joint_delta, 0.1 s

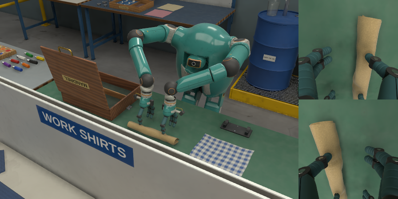R joints 119 38 -113 76 -70 58 56, 585 -87 29, 10 -1 -99, -99 2 -10, 71, tips 0 -45 145, 12 43 146, -12 44 147. L joints 111 37 -99 73 -81 67 57, 586 60 29, 10 0 -99, 99 -2 10, 72, tips 0 46 145, 12 -44 147, -12 -44 147. Torso joints 442. Base. Camera 1605 608 983, -70 -45 -56, -54 84 -2

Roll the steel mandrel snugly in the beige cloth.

R506504502503503506499501t500500500i500500500m500500500 L504502503501505506498499t500499500i500500500m500500500 B500500500
